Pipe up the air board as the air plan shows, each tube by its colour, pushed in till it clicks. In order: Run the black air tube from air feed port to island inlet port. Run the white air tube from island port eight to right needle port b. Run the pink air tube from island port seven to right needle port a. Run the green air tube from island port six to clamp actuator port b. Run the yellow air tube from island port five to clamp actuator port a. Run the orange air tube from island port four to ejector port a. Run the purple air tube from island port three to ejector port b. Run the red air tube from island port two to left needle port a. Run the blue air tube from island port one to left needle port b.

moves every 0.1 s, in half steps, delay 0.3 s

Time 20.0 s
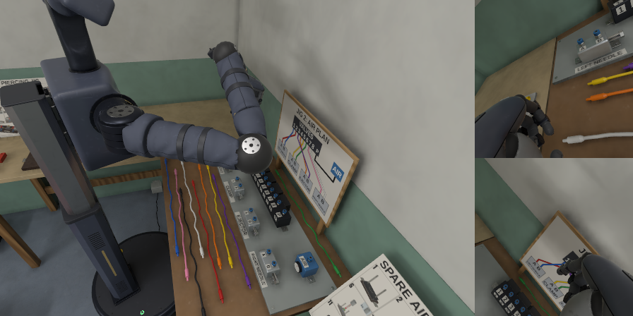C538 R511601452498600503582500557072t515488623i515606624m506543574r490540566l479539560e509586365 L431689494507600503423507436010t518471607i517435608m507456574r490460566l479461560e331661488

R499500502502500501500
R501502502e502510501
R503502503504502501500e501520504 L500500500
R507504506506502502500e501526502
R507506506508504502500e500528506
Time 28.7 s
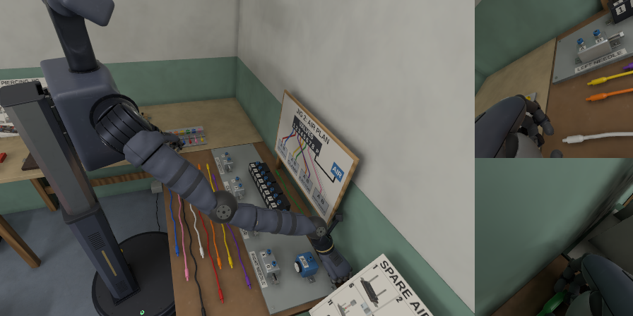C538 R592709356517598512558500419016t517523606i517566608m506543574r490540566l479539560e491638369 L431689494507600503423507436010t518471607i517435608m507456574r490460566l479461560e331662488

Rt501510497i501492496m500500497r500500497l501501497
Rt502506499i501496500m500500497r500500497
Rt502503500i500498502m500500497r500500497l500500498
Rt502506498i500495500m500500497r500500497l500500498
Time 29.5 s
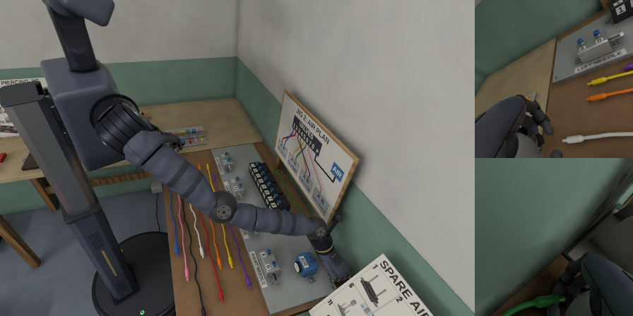C538 R592709356517598512558500419001t517534605i519558607m506543568r491540560l479540555e491638369 L431689494507600503423507436010t518471607i517435608m507456574r490460566l479461560e331662488

hold
Rm500501499r499501499l500501499
hold
R498498499
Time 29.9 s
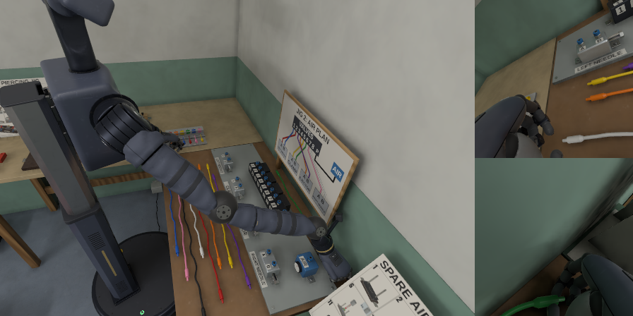C538 R592709356517598512558500419001t517534606i519557608m506543564r491541557l479541552e491638369 L431689494507600503423507436010t518471607i517435608m507456574r490460566l479461560e331662488

R490484497m500501499r500502499
R478464496
R464442496
R452426501t502509496i502489494e446518432
R447416513500494500500t502511494i502487492
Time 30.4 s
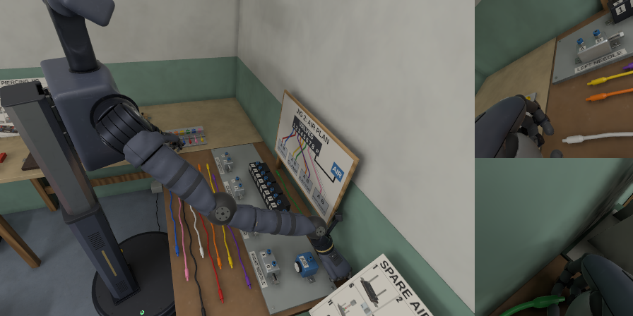C538 R591709356517598512558500419001t517534606i519557608m506544563r490542557l478542551e490640368 L432689494507600503423507436010t518471607i517435608m507456574r490460566l479461560e331662488

R446410523498488499500t502513493i500485490
R450408530498482499500t503515492i500485489
R457406536499476502500t502516491i502483489
R466402541499472502500t502517490i503483488
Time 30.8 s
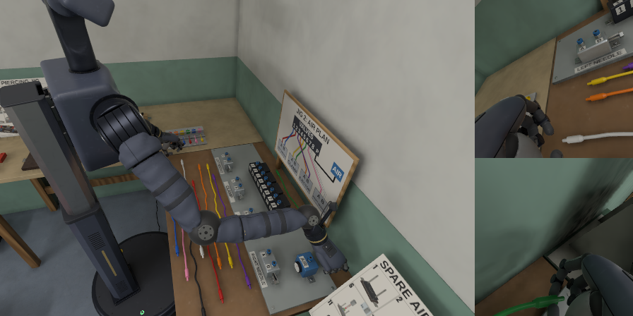C538 R583696356517598512558499419001t517534606i523556608m506545562r490543556l478542551e479644354 L431689494507600503423507436010t518471607i517435608m507456574r490460566l479461560e331662488

R474400543498470499500t502519489i504482488e501470465
R482402545498470499500i504482489e510466472
R485402548499472498500e515468481
R486402550499472489500
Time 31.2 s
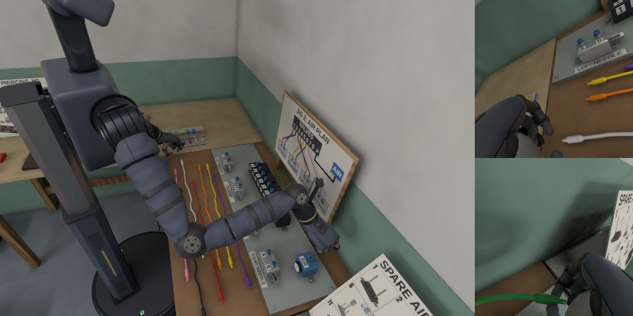C538 R572673364516598513571498430001t518534606i519555607m506545562r490543556l478542551e473642344 L431689494507600503423507436010t518471607i517435608m507456574r490460566l479461560e331662488

R485406554498470483500
R484410558500472477500
R483414562503474474500
R482418566505480474500t502517490i504484489
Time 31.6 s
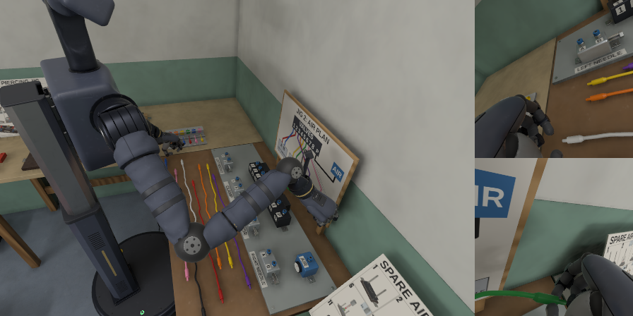C538 R568652374517597515584493447000t518535606i519555607m506545562r490543556l478542551e475636340 L432689494507600503423507436010t518471607i517435608m507456574r490460566l479461560e331661488

R481420569505486474500t502519489i504482488
R480424573507492475500t501517490i504484489e524494517
R479426577506496477500t500513493i503487492r500501499l500501499
R479430579506498479500t500509496i502490495
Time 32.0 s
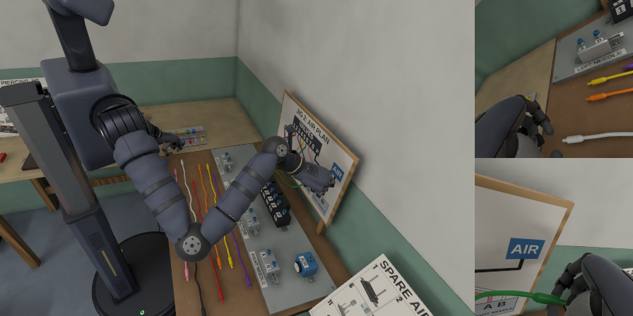C538 R565635386529594519590480462000t519535606i519555607m506545562r490543556l478542551e476634339 L431689494507600503423507436010t518471607i517435608m507456574r490460566l479461560e331661488

R478432581506500479500t500508496i502491495
R478436583508500479500
R476440587507500481500l500499500
R476444589505500483500
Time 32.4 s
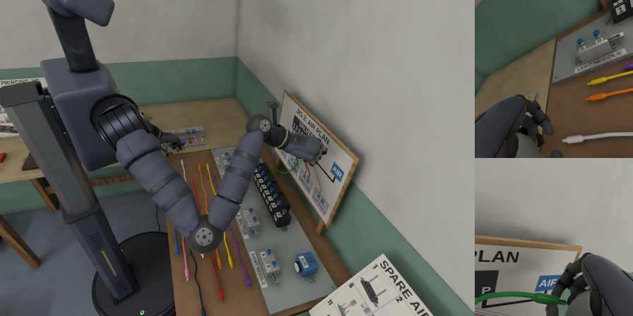C538 R561617404546585525586463465001t518534606i519555607m506545562r490544555l478542550e483633345 L431689494507600503423507436010t518471607i517435608m507456574r490460566l479461560e331662488

R475446591505498483500
R474448595505498483500
R472452594504500485500e534486590
R471452594504500485500e529482591
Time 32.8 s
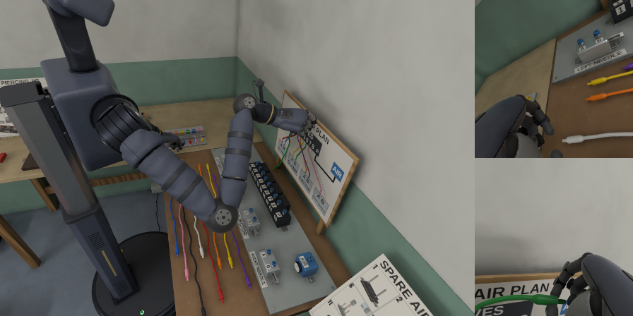C538 R557605420557577528581454463001t518534607i520555608m506545562r490544555l478542550e492633360 L431689494507600503423507436010t518471607i517435608m507456574r490460566l479461560e331662488

R471454594504498486500e522482593
R469456593505498489500e516480595
R467456592505500489500e512472594
R462456593503500490500e507468595
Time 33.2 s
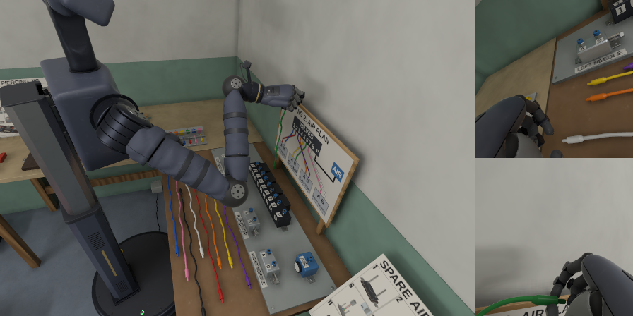C538 R550592443567568530574445462001t518534607i520555608m506545562r490544555l478542550e500630380 L432689494507600503423507436010t518471607i517435608m507456574r490460566l479461560e331661488

R458458592502500492500e501466596
R451462590e484478605
R442468584501498498500e472486604
R431480572e470486587
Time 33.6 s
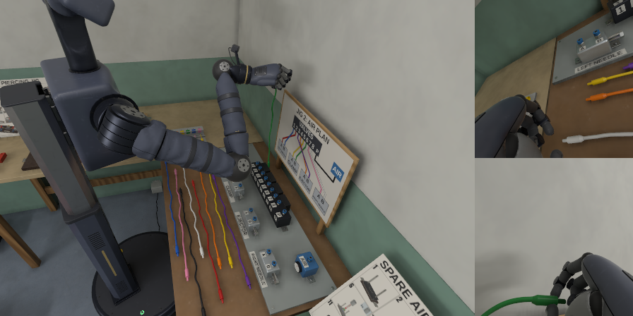C538 R543582463572562532569440460001t518534607i520555608m506545562r490544555l478542550e502624401 L432689494507600503423507436010t518471607i517435608m507456574r490460566l479461560e331662488

R422492560e470488573
R424500544e455510568
R433504532e443528563
R447506521502500501500e447528550
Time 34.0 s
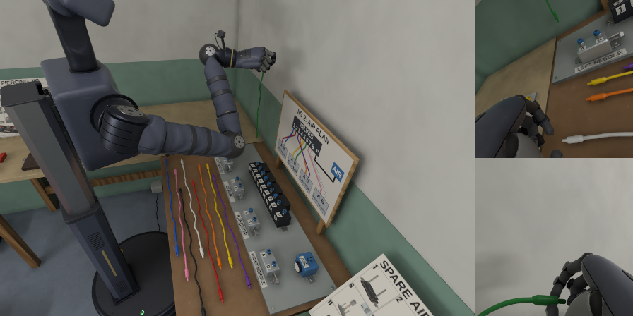C538 R530575481573560533568439460001t518534607i520555608m506545562r490544555l478542550e497620422 L431689494507600503423507436010t518471607i517435608m507456574r490460566l479461560e331662488

R460506516e460520535
R479502509e478510519
hold
hold
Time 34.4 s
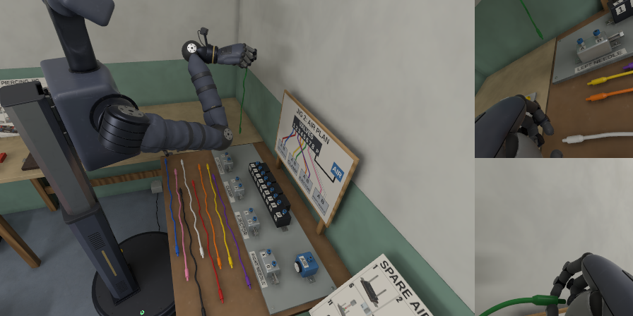C538 R516576489573560533568439460001t518534607i520555608m506545562r490544555l478542550e487623435 L431689494507600503423507436010t518471607i517435608m507456574r490460566l479461560e331662488

R502500499
hold
hold
hold
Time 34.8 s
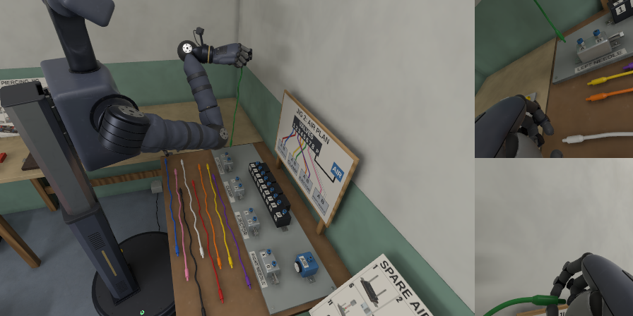C538 R513576490573560533568439460001t518534607i520555608m506545562r490544555l478542550e484625438 L431689494507600503423507436010t518471607i517435608m507456574r490460566l479461560e331662488

hold
hold
hold
hold
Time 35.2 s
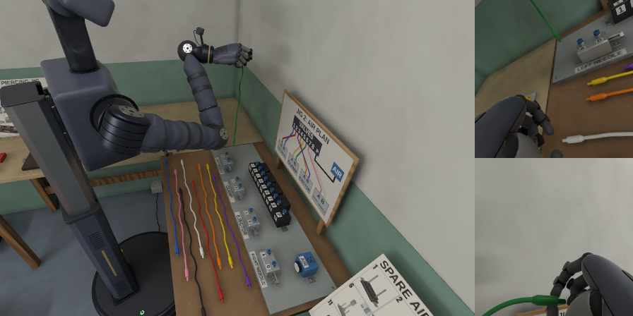C538 R513576490573560533568439460001t518534607i520555608m506545562r490544555l478542550e484625438 L431689494507600503423507436010t518471607i517435608m507456574r490460566l479461560e331662488

hold
hold
hold
hold
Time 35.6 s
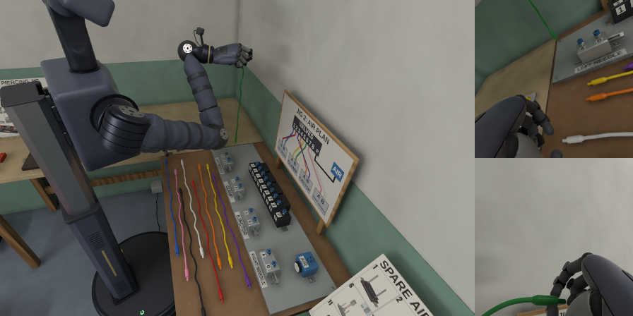C538 R513576490573560533568439460001t518534607i520555608m506545562r490544555l478542550e484625438 L431689494507600503423507436010t518471607i517435608m507456574r490460566l479461560e331662488

hold
hold
hold
hold
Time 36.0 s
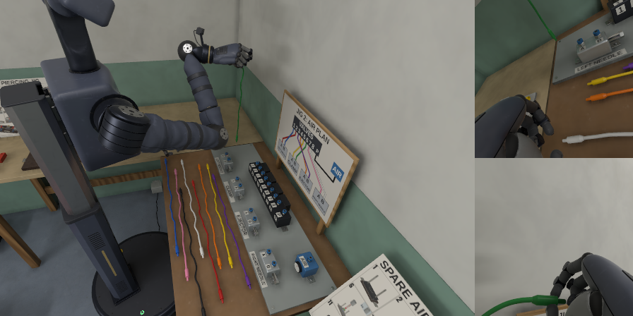C538 R513576490573560533568439460001t518534607i520555608m506545562r490544555l478542550e484625438 L431689494507600503423507436010t518471607i517435608m507456574r490460566l479461560e331662488

hold
hold
hold
hold
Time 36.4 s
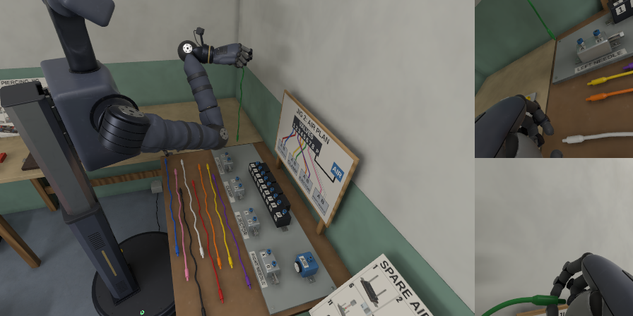C538 R513576490573560533568439460001t518534607i520555608m506545562r490544555l478542550e484625438 L431689494507600503423507436010t518471607i517435608m507456574r490460566l479461560e331662488

hold
hold
hold
Rt502509495r500499501
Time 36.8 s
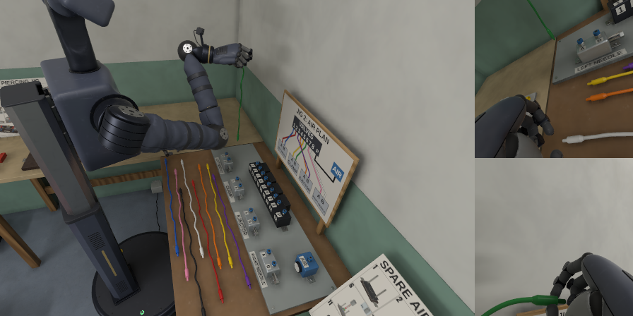C538 R513576490573560533568439460001t518534607i520555608m506545562r490544555l478542550e484625438 L431689494507600503423507436010t518471607i517435608m507456574r490460566l479461560e331662488

hold
hold
R497500503 B500500498
R497500505 L502500499 B500500496
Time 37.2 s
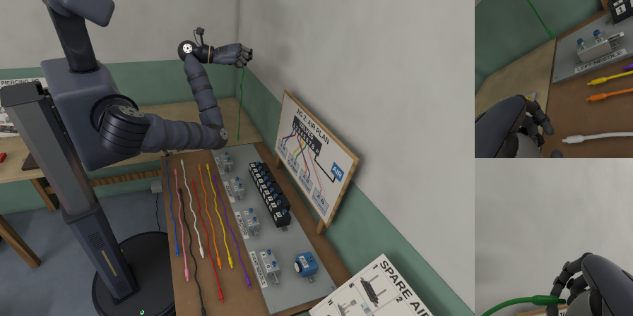C538 R513576490573560533568439460001t518534607i520555608m506545562r490544555l478542550e484625438 L431689494507600503423507436010t518471607i517435608m507456574r490460566l479461560e331662488

R496500507500498500500 L505500497500502500500 B500500492
R496500507 L505500495 B500500488
R495500511500498500500 L508500494500504500500 B500500485
R491500516500496500500 L508500494 B500500483
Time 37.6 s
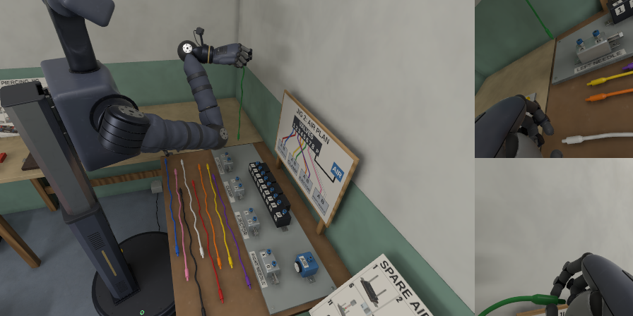C538 R513576490573560533568439460001t519534607i520555608m506545562r490543556l478542550e484625438 L432689494507600503423507437010t518471607i517435608m507456574r490460566l479461560e332662488

R490500522500494500500 L505500495500502500500 B500500481
R486500527500494500500 L503500495500502500500 B500500479
R486500529500494500500 L503500497 B500500478
R483498533500492500500 L503498497500502500500 B500500478
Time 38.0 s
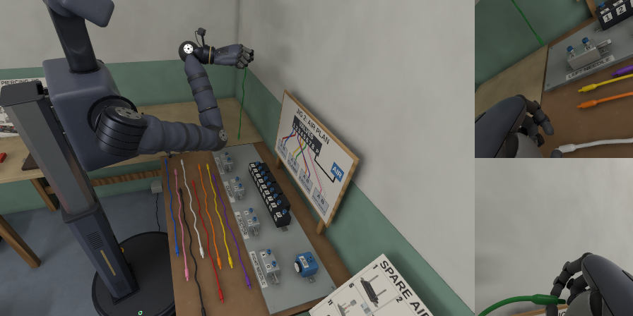C538 R514576487574560531567439459001t519534607i520555608m506545562r490543556l478542550e483624435 L436689491507600503420507441010t518471607i517435608m507456574r490460566l479461560e336662490

R482498535500490500500 B500500478
R482500537502492501500 B500500478
R482500537502492501500 B500500479
R482500537501492498500e492492512 L499500502 B500500481
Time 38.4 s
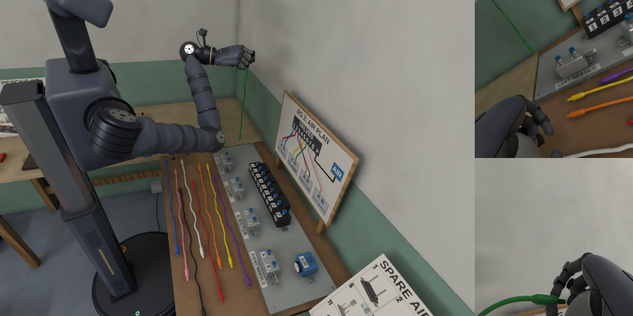C538 R515576485574560530567439458001t519534607i520555608m506545562r490543556l478542550e481624432 L441689486507600502415507448010t518471607i517435608m507456574r490460566l479461560e341663493

R484500535500492500500 L497500503500498500500 B500500484
R485500531500492500500 L495502503 B500500486
R486498527500492500500 L495500505500498500500 B500500489
R487498524500494500500 L495500505500498500500 B500500492
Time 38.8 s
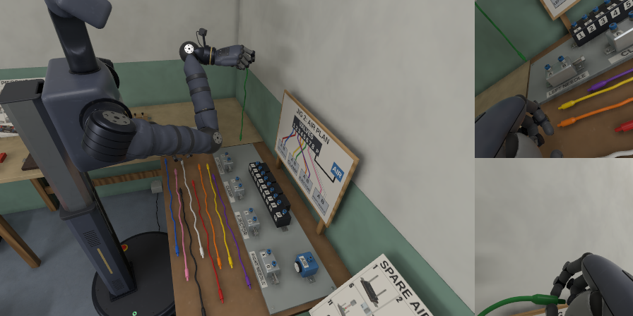C538 R515576485574560530567439457001t519534607i520555608m506545562r490543556l478542550e479623429 L445689482507600502412507454010t518471607i517435608m507456574r490460566l479461560e345663496

R491500518500496500500 L495500505500498500500
R491500516500496500500 L494500507500496500500
R494500513 L494498507
R496500507 L497500505
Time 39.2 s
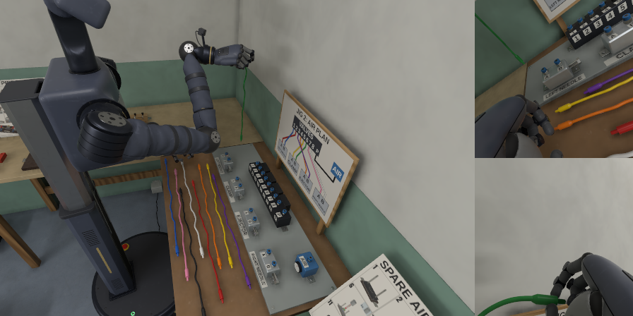C538 R514576487574560531567439459001t519534607i520555608m506545562r490543556l478542550e477622429 L446689481507600501411507455010t518471607i517435608m507456574r490460566l479461560e347662497

R497500503
hold
hold
hold
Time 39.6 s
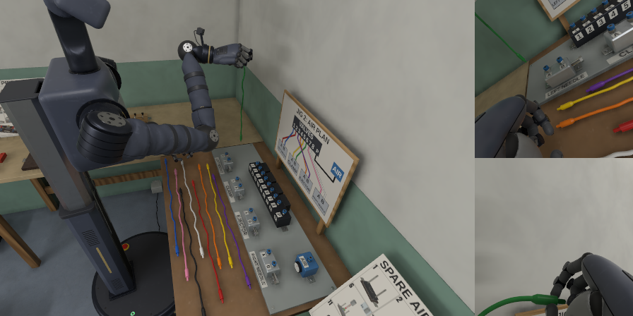C538 R513576490573560532568439460001t519534607i520555608m506545562r490543556l478542550e476622430 L445689482507600501411507454010t518471607i517435608m507456574r490460566l479461560e345661497

hold
hold
hold
hold
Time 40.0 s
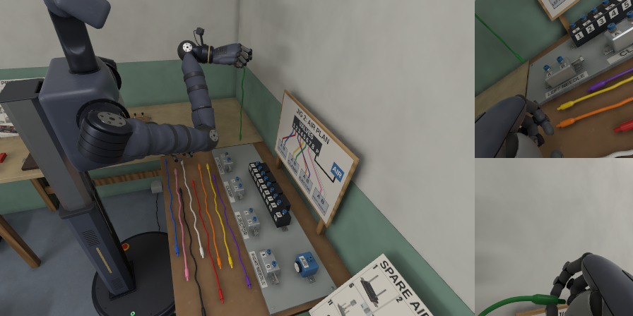C538 R513576490573560532568439460001t519534607i520555608m506545562r490543556l478542550e476622431 L445689482507600502411507454010t518471607i517435608m507456574r490460566l479461560e345661497

hold
hold
hold
R504522493499498502500e516504478
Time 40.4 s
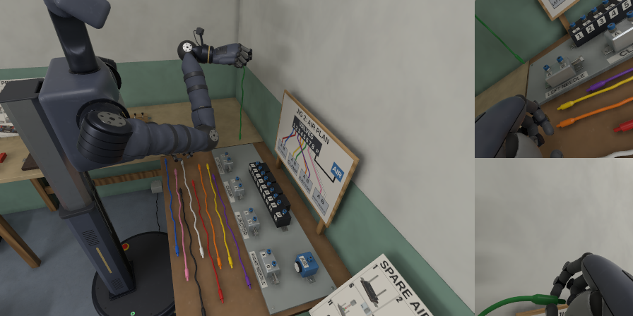C538 R513576490573560532568439460001t519534607i520555608m506545562r490543556l478542550e476622431 L445689483507600502411507454010t518471607i517435608m507456574r490460566l479461560e345661497

R511546482499494504500e536510450
R520558456495486505500t501510495i501489493e555516413
R525560430492476506500t501512494i501488492e554528386
R528556412492472508500t502514493i502486491e536544375
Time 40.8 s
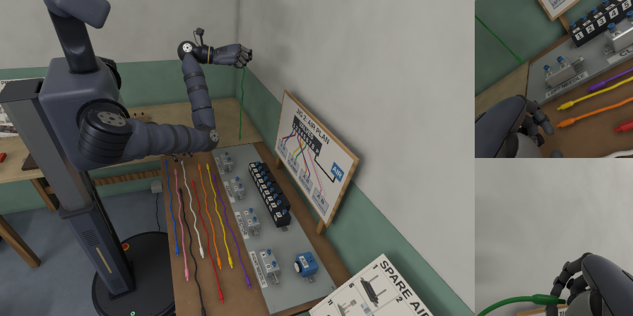C538 R513578490573560533569439460001t519534607i520555608m506545562r490543556l478542550e477622429 L445689483507600501411507454010t518471607i517435608m507456574r490460566l479461560e345661497

R528552406491474510500t502516491i502485490e515550376
R526550405491484512500t502518490i503483489e499548390
R525552407492492514500t502520489i504483488e485548409
R526556412493498517500e479544416
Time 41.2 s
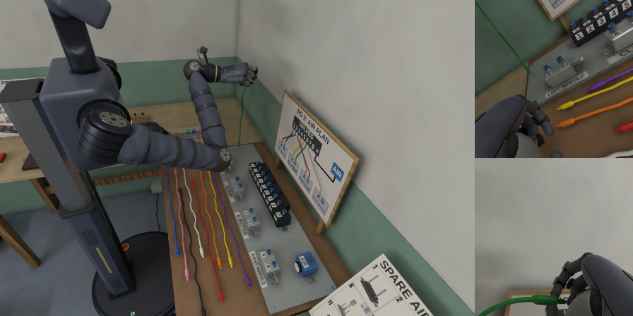C538 R518591477565565540576440474001t519534607i520555607m506545562r490543556l478542550e487628407 L445689482507600501411507454010t518471607i517435608m507456574r490460566l479461560e345662497

R525560414495500519500e477534415
R525562414495502519500e476528413
R525566416494502521500e472524414
R523568421494500523500e467520416
